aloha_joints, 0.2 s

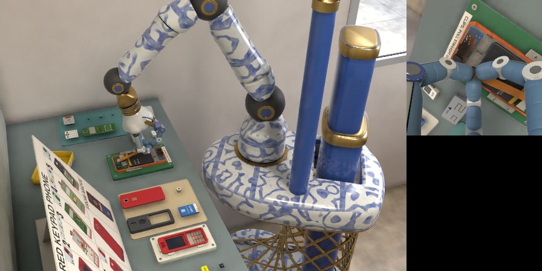R joints -9 23 7 116 -8 59 -10, 386 66 50, -26 -15 -95, 81 49 -30, 7, tips 0 -11 133, 10 5 134, -10 6 134. Torso joints 449. Base. Camera -25 1240 1000, 17 -79 -59, -98 -21 0
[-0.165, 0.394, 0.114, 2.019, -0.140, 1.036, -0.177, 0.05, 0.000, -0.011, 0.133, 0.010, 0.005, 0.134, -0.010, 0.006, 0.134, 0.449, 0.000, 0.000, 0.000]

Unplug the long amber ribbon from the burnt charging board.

[-0.124, 0.301, 0.125, 2.137, -0.104, 0.847, -0.225, 0.00, 0.000, -0.007, 0.130, 0.004, 0.002, 0.129, -0.005, 0.004, 0.131, 0.449, 0.000, 0.000, 0.000]
